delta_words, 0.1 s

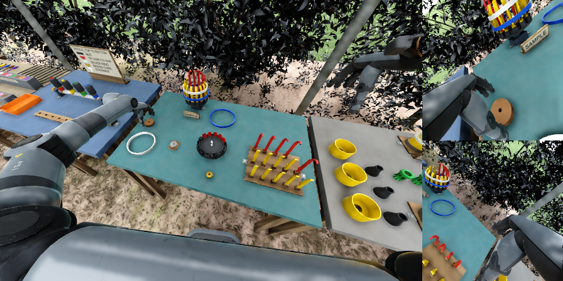R 377 238 346, 0 100 0, 11 0 99, 96, tips 17 -13 122, 29 106 123, 6 107 125, -18 107 121. L -381 585 614, 0 100 0, -29 0 -96, 81, tips 17 3 124, 28 -95 125, 6 -95 125, -13 -40 67. Base. Camera 618, 0 79 61, 100 0 0

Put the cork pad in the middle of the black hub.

R right 0t500500500 L right 3 near 4 close 6t500497500i500504500m500504500r500500501 B500500500
